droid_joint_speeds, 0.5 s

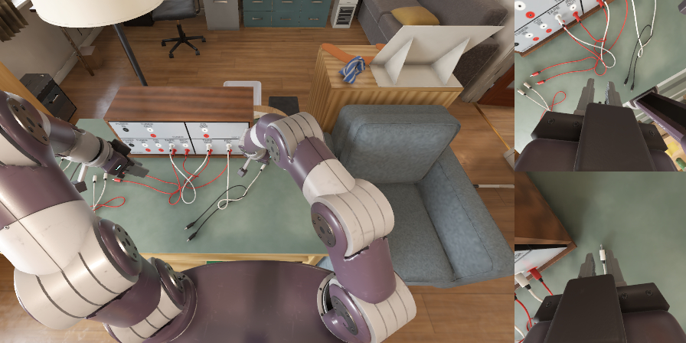R joints -26 44 31 67 -44 28 88, 580 -19 62, 38 -18 -91, -41 -91 0, 24. L joints 37 7 23 107 34 43 -103, 417 339 235, 29 -25 -92, -65 -76 0, 24. Torso joints 716. Base. Head 0 55. Camera 41 2 784, 56 0 -83, 0 -100 0

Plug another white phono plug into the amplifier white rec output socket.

[0.00, 0.05, 0.02, -0.05, -0.02, 0.00, 0.06, 0.75, 0.00, 0.00, 0.00, 0.00, 0.00, 0.00, 0.00, 0.75, 0.000, 0.000, 0.000, 0.000, 0.00, 0.00]
